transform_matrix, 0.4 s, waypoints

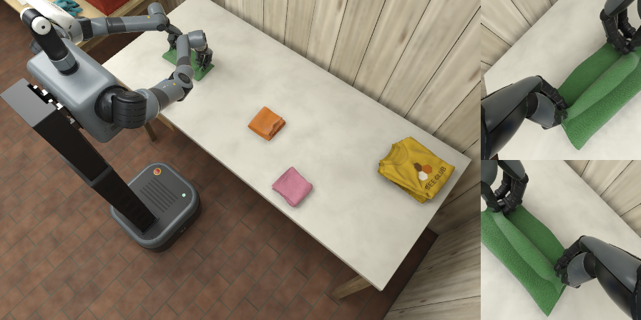R 612 81 838, -38 1 -92, 90 25 -37, 0, tips 17 46 121, 24 53 124, 6 56 125, -13 50 121. L 609 274 838, -38 0 -93, -92 13 38, 0, tips 18 -41 122, 25 -59 125, 6 -55 125, -13 -50 121. Base. Camera -128 -928 2230, 30 32 -90, 66 -75 -4
right matrix: -0.226 0.897 -0.381 0.612 0.969 0.247 0.008 0.081 0.101 -0.367 -0.925 0.838; gripper: 0.000; thumb: 0.017 0.046 0.121; index: 0.024 0.053 0.124; middle: 0.006 0.056 0.125; ring: -0.013 0.050 0.121
left matrix: -0.124 -0.917 -0.379 0.609 -0.991 0.134 -0.001 0.274 0.052 0.375 -0.926 0.838; gripper: 0.000; thumb: 0.018 -0.041 0.122; index: 0.025 -0.059 0.125; middle: 0.006 -0.055 0.125; ring: -0.013 -0.050 0.121
base: 0.000 0.000 0.000

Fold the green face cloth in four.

right matrix: -0.226 0.897 -0.380 0.612 0.969 0.247 0.007 0.081 0.101 -0.367 -0.925 0.838; gripper: 0.034; thumb: 0.017 0.021 0.124; index: 0.026 0.072 0.125; middle: 0.006 0.072 0.125; ring: -0.015 0.069 0.121
left matrix: -0.124 -0.917 -0.379 0.609 -0.991 0.135 -0.001 0.274 0.052 0.375 -0.925 0.838; gripper: 0.033; thumb: 0.017 -0.020 0.123; index: 0.026 -0.072 0.124; middle: 0.006 -0.072 0.124; ring: -0.015 -0.069 0.121
